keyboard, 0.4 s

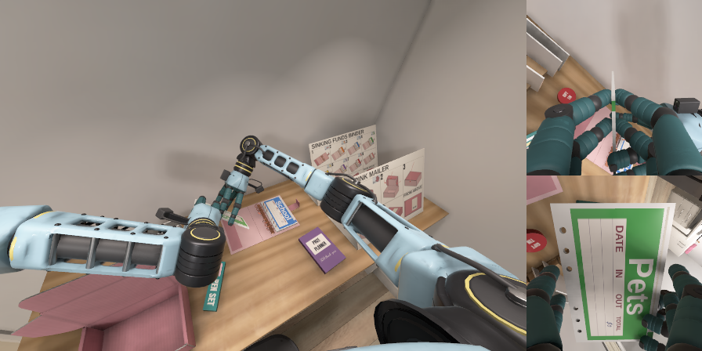R -125 454 323, -42 62 -66, 33 -57 -75, 112, tips 19 -66 131, 19 66 131, -19 66 131, -19 -66 131. L -165 397 286, -32 56 77, 45 -62 64, 0, tips 19 6 131, 19 -8 130, -19 -7 131, -19 7 130. Base. Camera 1484, 0 68 73, 100 0 0

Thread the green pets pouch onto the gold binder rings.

R> x10 thumb 0 4 1 index 0 -6 2 middle 0 -6 2 ring 0 6 2
